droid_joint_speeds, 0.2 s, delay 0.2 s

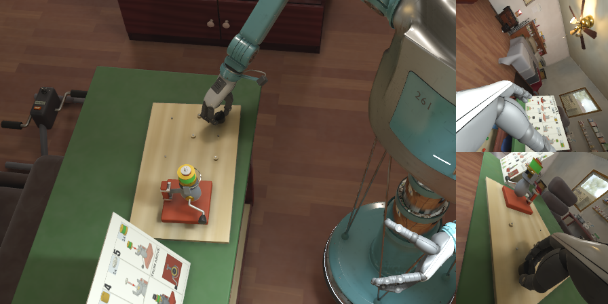R joints -30 69 -8 90 49 -13 23, 311 -528 838, 0 0 -100, 100 -6 0, 26, tips 15 26 124, 24 67 125, 7 67 125. L joints -29 3 -11 133 19 -17 91, 379 114 1091, 63 -76 17, -76 -54 37, 96, tips 15 12 123, 21 -106 124, 4 -106 125. Torso joints 431. Camera 854 301 2159, -31 -45 -84, -78 63 -6

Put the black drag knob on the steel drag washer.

[-0.22, 0.39, 0.43, 0.43, 0.13, -0.35, 0.19, 0.88, 0.000, 0.000, 0.000, 0.000, 0.000, 0.000, 0.000, 0.000, 0.000, 0.00, 0.00, 0.00, 0.00, 0.00, 0.00, 0.00, 0.00, 0.000, 0.000, 0.000, 0.000, 0.000, 0.000, 0.000, 0.000, 0.000, 0.000]
